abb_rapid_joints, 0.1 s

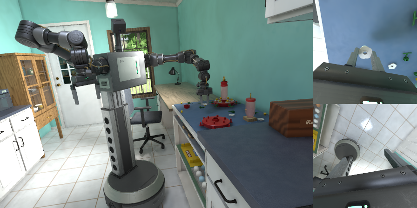R joints -2 119 8 135 -72 24 142, 315 -470 308, 0 0 -100, 0 -100 0, 110. L joints 92 36 -110 84 -72 4 92, 571 322 100, 0 0 -100, 72 69 0, 37. Torso joints 768. Base. Camera 1150 -932 481, -63 74 -25, 78 62 -10
T_ROB_R: MoveAbsJ [-2.4,119.5,8.1,135.0,-71.5,23.9,141.7], vmax, fine, tool0;
T_ROB_R: g_MoveTo 110.0;
T_ROB_L: MoveAbsJ [92.4,36.1,-110.0,83.9,-71.6,4.1,91.7], vmax, fine, tool0;
T_ROB_L: g_MoveTo 36.5;
Set_torso [767.9];
Set_base [0.0,0.0,0.0];

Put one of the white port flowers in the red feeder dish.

T_ROB_R: MoveAbsJ [-2.6,119.4,7.9,135.0,-71.3,23.6,141.6], vmax, fine, tool0;
T_ROB_L: MoveAbsJ [92.8,27.2,-112.2,76.0,-70.1,7.3,94.8], vmax, fine, tool0;
T_ROB_L: g_MoveTo 31.7;
Set_torso [770.6];
